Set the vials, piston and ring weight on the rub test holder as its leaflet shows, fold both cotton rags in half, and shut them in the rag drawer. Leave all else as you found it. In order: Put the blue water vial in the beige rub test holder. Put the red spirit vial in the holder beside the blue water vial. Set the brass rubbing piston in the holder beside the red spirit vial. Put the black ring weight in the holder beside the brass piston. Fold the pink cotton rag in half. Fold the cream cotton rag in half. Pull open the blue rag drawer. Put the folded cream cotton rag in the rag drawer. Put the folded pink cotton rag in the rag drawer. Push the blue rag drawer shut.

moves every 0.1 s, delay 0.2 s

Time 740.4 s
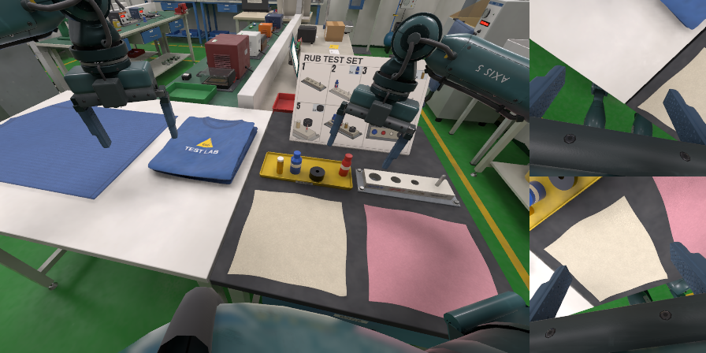C544 R549573349488599495586508449110e611537306 L441560343500600500597500524110e397517284

R495494503502500494500e491490508
R496495503502500495500e493492506
R498496503502500497500e496493503
R499498502501500498500
R499499500
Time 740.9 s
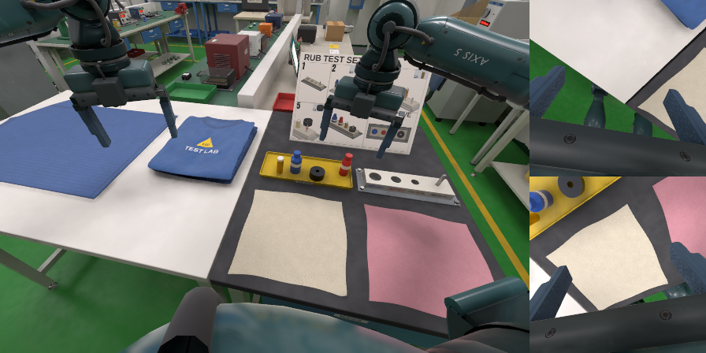C544 R546570352499600499587501450110e607532309 L441560343500600500597500524110e397517284

hold
hold
hold
hold
R494500511500500500460
R487500523500500500460
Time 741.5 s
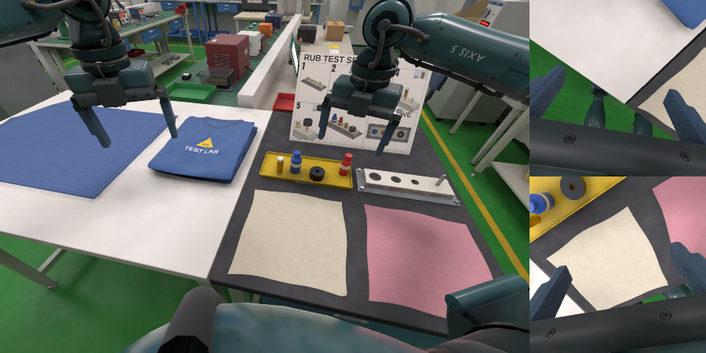C544 R546569352500600500586500450110e606531310 L441560343500600500597500524110e397517284

R479500533500500500460
R476500539501500500462
R473501543
R473504545
R474514542
